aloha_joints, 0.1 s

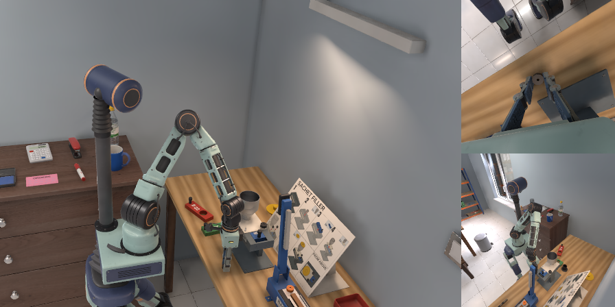R joints -41 37 -60 135 57 39 -50, 359 -61 814, 0 0 -100, 21 98 0, 27. Torso joints 304. Base. Camera -209 -1370 2099, 33 81 -48, 94 -33 9
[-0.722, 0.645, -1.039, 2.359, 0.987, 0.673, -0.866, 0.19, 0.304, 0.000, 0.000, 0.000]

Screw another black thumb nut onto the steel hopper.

[-0.828, 0.586, -1.167, 2.344, 0.859, 0.741, -0.829, 0.11, 0.303, 0.000, 0.000, 0.000]
